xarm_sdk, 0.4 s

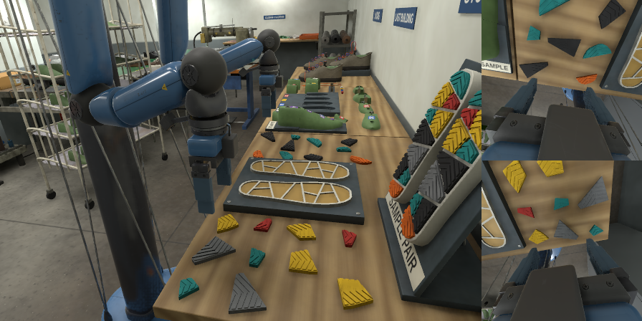R 330 -290 132, 0 0 -100, 0 -100 0, 94. L 330 290 132, 0 0 -100, 0 -100 0, 94. Base. Camera 525 -781 432, -25 88 -41, 97 26 -5
right.set_servo_cartesian([329.9, -290.1, 132.1, -180.0, 0.0, 0.0])
right.set_gripper_position(850)
left.set_servo_cartesian([329.5, 290.2, 132.4, -180.0, 0.0, 0.0])
left.set_gripper_position(850)
base.move(0.0, 0.0, 0.0)

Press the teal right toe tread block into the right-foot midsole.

right.set_servo_cartesian([330.4, -289.8, 97.6, -180.0, 0.0, 0.0])
left.set_servo_cartesian([330.0, 290.3, 97.8, -180.0, 0.0, 0.0])
base.move(0.2, 0.2, 0.0)
